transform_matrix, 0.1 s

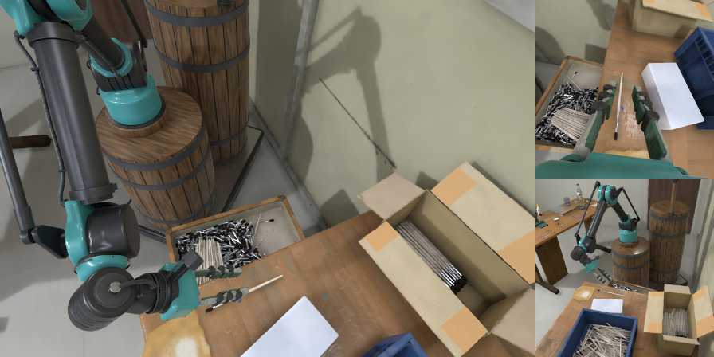R 641 511 874, -49 60 -64, 75 66 4, 30. Camera 776 586 1509, -53 -13 -83, -34 94 7
matrix: -0.447 0.751 -0.486 0.641 0.457 0.659 0.597 0.511 0.768 0.045 -0.638 0.874; gripper: 0.030

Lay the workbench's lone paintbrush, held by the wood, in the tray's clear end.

matrix: -0.466 0.709 -0.529 0.641 0.465 0.705 0.536 0.523 0.753 0.003 -0.658 0.847
